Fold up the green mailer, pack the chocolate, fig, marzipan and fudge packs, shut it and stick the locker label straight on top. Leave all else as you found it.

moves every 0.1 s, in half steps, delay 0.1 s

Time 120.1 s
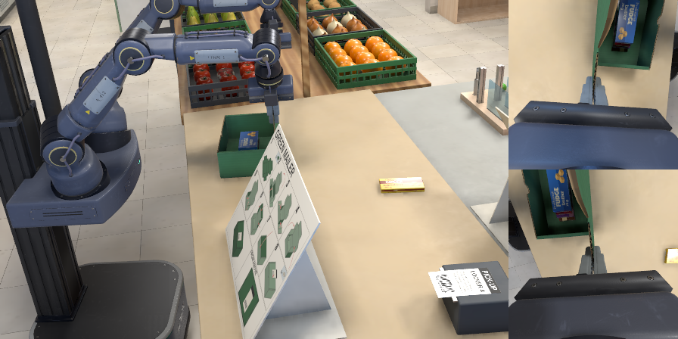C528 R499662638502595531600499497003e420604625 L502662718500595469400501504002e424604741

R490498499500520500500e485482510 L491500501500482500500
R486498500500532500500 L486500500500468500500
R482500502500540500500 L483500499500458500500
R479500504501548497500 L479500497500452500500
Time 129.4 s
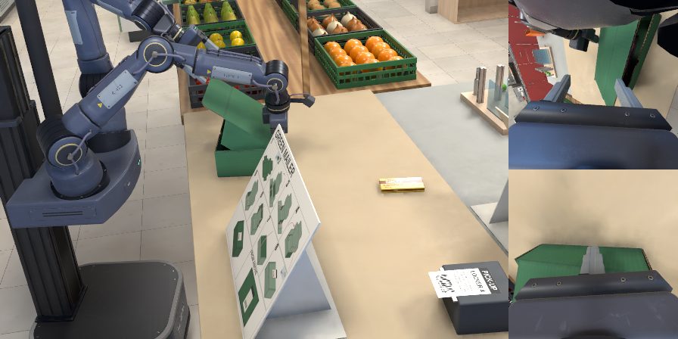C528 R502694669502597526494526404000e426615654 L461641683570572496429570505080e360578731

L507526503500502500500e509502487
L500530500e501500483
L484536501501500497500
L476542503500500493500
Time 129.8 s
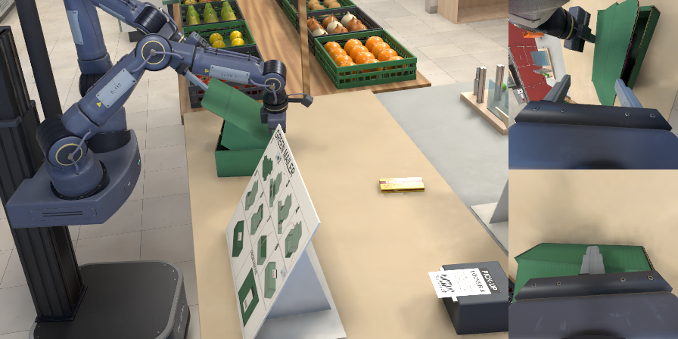C528 R502694669502597526493526404000e426615654 L460648683570572495429570505080e360578729

L479546501498500489500
L485550502498500489500
L493550500500500488500
L502548499500500488500
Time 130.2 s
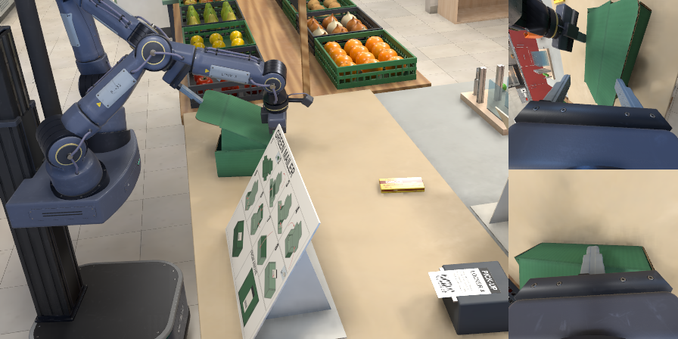C528 R502694668502597526493526404000e426615654 L456658684573568494432573505081e355579723

L511546498498498489500
L524542497499498491500
L533544496
L534542497
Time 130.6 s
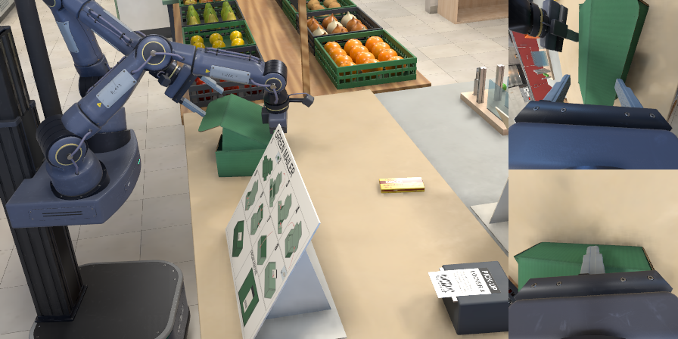C528 R503694668502597525494526404000e426615654 L458668683575566495434575505080e355582709

L531538497499500498482
L531532497500500504500
L527528497499500510476
L522520498500500514500
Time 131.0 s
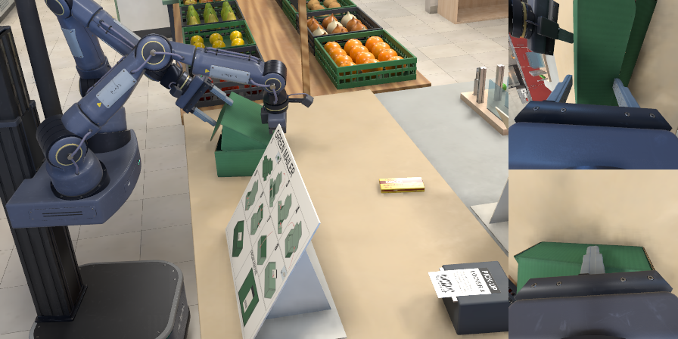C528 R502694668502597526493526404000e426615654 L464675683572569495431573506060e364584703

L519512500500500514500
L516510499501498513503
L510514501502498515500
L504512500501500513500
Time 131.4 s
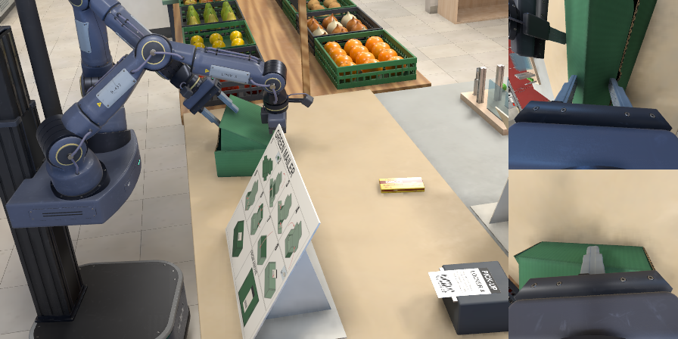C528 R502694668502597526493526404000e426615654 L467678682564577496423564506057e376582711

hold
hold
hold
hold
L497504499500502504500
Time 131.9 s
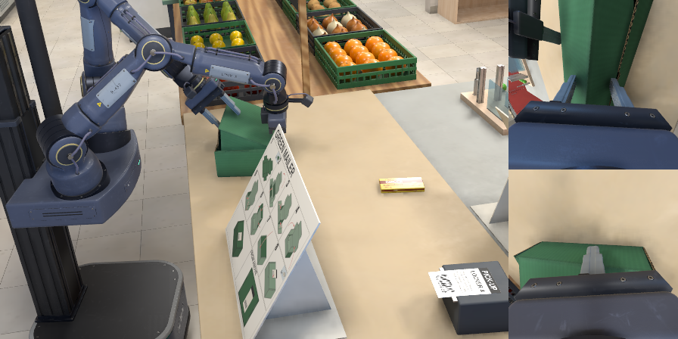C528 R502694668502597526493526404000e426615654 L467679682561579496421562506060e378582713

L494506499500504512500
L493508500501504516500
L491510501502502518522
R495500503 L482516502502502522500
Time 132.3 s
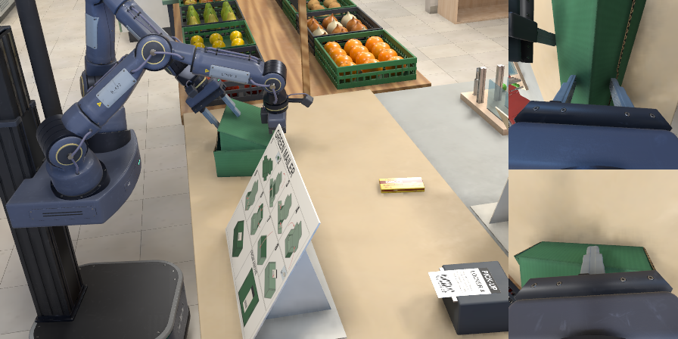C528 R502694668502597526493526404000e426615654 L466681682553585495416553508060e384582719

L478520502503500527500
L475524502502500522500
L478528502501500513500
L482532502500500507500
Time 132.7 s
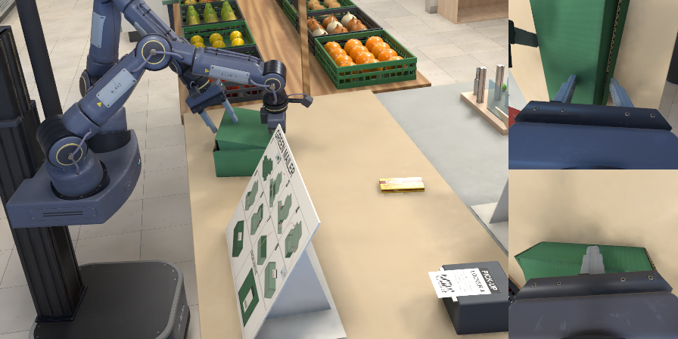C528 R502694669502597526493526404000e425615654 L463685683541591496409541509060e389583722

L489534502
L497530499
L498526501
L498514501
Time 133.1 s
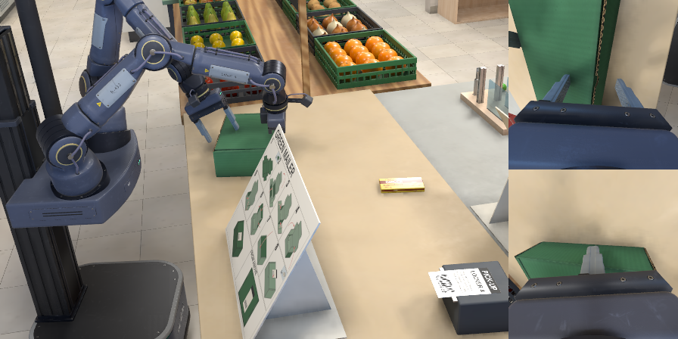C528 R502694669502597526493526404000e425615654 L461692683540592496409540509082e391584719

L498506501
L498504501
hold
R500494500 L497500502
R511474495500504500500 L491478501500500500500
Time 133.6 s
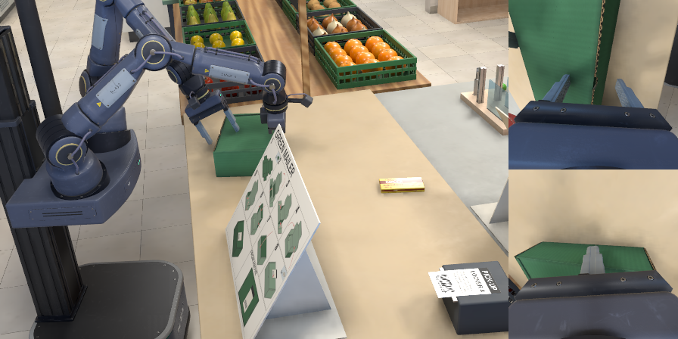C528 R502694669502597526493526404000e426615654 L461692683540591496409541509082e391584718

R520450490500506500500 L482454502500500496500
R514432491 L469436503499500487500
R505430497 L458436505499500479500
R500454500 L469458503
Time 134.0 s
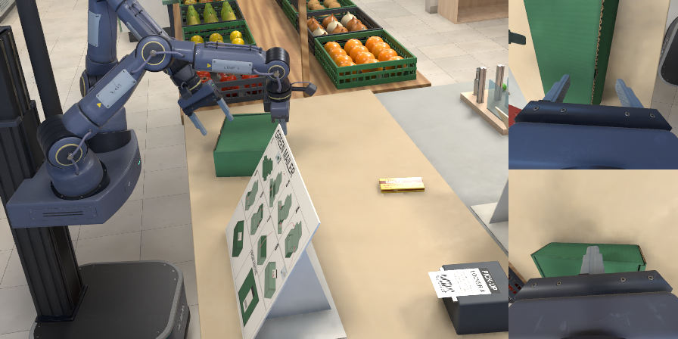C528 R505682667502597526491526404000e426614652 L456681684548587495413549509082e379580725

L488486500500500496500
R502500499 L500500500
hold
hold
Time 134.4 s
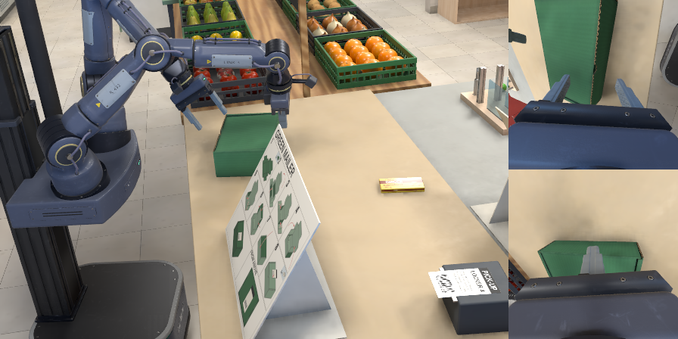C528 R505680667502597526491526404000e426614651 L454679684550587495414550508082e377580726

R496490500e499494503 L497492499e498494497
R497480499e500484504 L497480499e498482497
R498468501e501470502 L497468499e501470497
R498458501e502462499 L498458501e503460501
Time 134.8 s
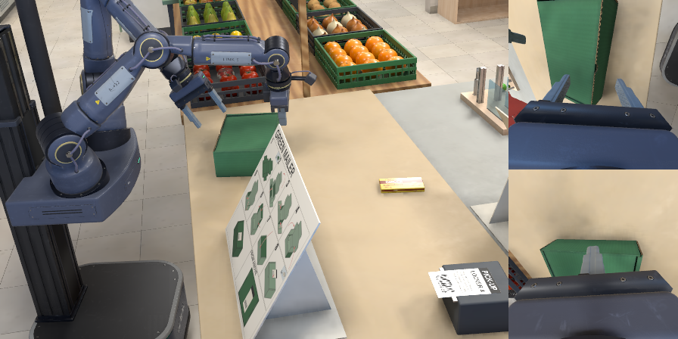C528 R505676667502597526491526404000e426610652 L454675684550587495414550508082e377576726

R497448499e502458499 L498448501e500456504
R499446498e500456500 L498446501e499456506
R497450499e502458499 L499450498e501456502
R497454499e502458499 L499452498e502456499
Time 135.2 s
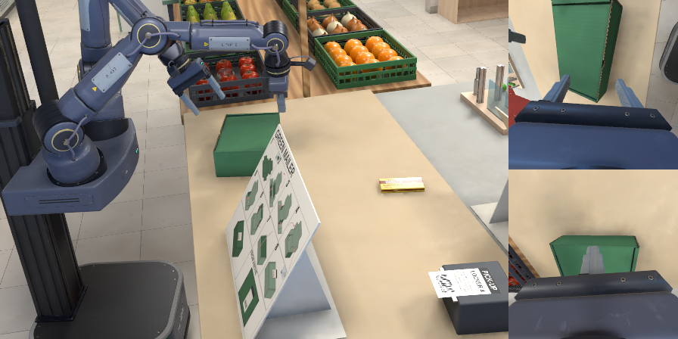C528 R505665667502597526491526404000e425601652 L454664684550587495414550508082e376567727

R497456499e502458499 L498456501e502458499
R498456501e502460499 L498458501e502458499
R500456500e502460499 L498456501e502458499
R500456500e503460501 L497456499e502458499
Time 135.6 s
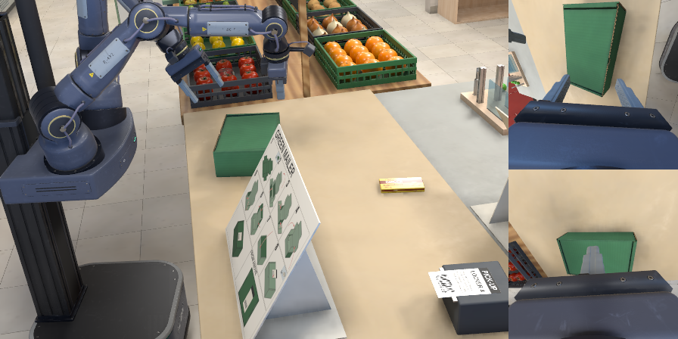C528 R505656667502597526491526404000e426592651 L454655684550587495414550508082e376558727

R497458499e501458502 L497458499e502458496
R497456499e500458500 L497456499e503456498
R497454499e500458500 L497456499e502456499
R498456501e502458499 L498456501e502458499
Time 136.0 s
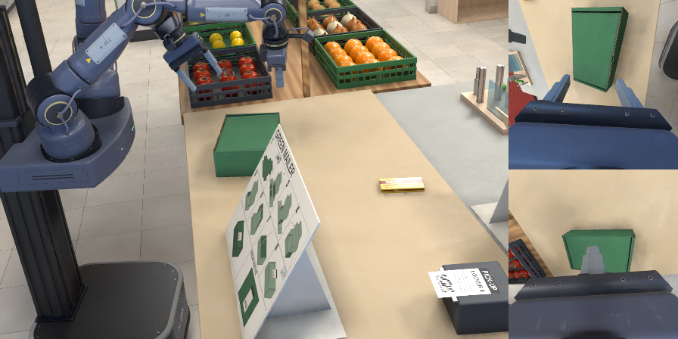C528 R505647667502597526491526404000e426582652 L454646684550587495414550508082e376548727

R498456501e502458499 L498454501e501458497
R497460499e503460501 L497460499e502458496
R497468499e502460503 L499468498e505458490
R498482501e501476502 L498484501e505474490
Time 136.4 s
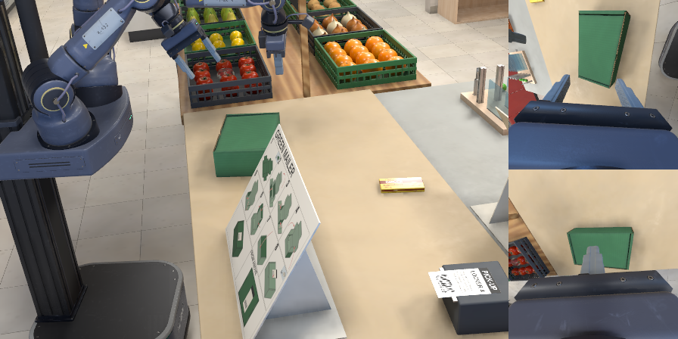C528 R505639667502597526491526404000e426573652 L454638684550587495414550508082e377539726

hold
hold
R497496499 L497496499
hold
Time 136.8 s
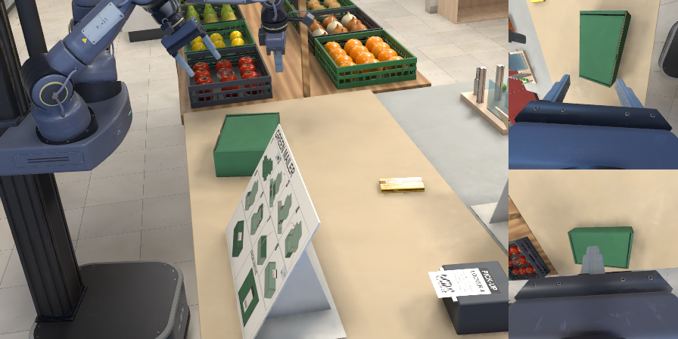C528 R505638667502597526491526404000e426572652 L454637684550587495414550508082e377538726

hold
B501499502
B506493508
B513485517
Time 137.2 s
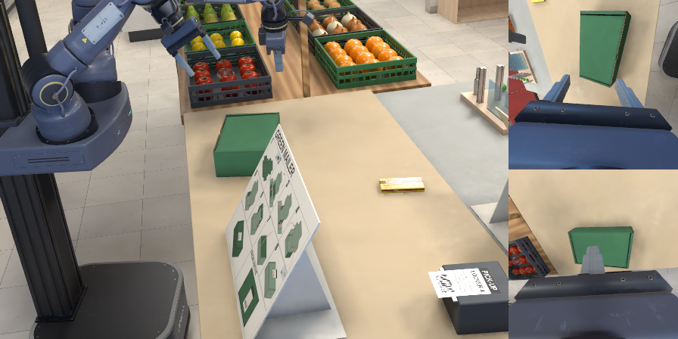C528 R506638668502597526492526404000e427572651 L455637684550586495414550508082e377538725

B521477527
B527471535
B534464544
B539460549
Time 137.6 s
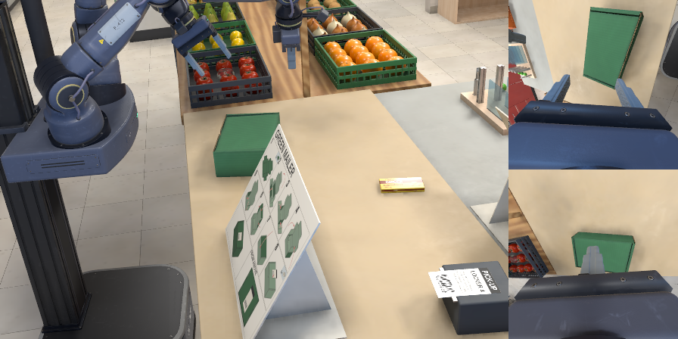C528 R518638671499597526501526403000e441573648 L465637682550587500413550499082e384538716

B544454556
B547451560
B548450562
B547452560
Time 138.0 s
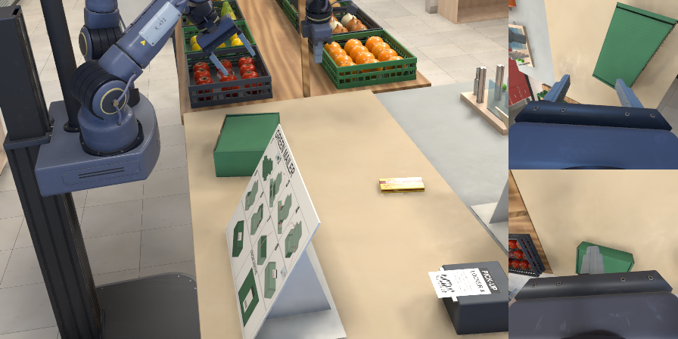C528 R537639680495597525518526405000e465573644 L483637682549587509415550484082e397538701

B547452560
B545454557
B540458551
B536462546
